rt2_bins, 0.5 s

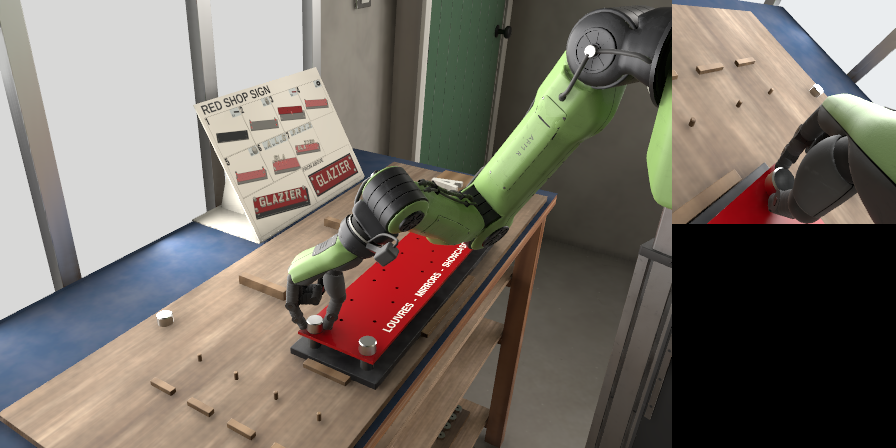R 440 -332 68, 0 0 -100, 70 -72 0, 9, tips 12 31 125, 18 64 125, 7 45 69, -10 42 62. Base. Camera 834 242 579, -53 -71 -45, -80 59 1

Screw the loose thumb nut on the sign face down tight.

0 128 128 128 128 128 128 215 127 113 131 126 142 131 128 128 128 128 128 128 128 128 128
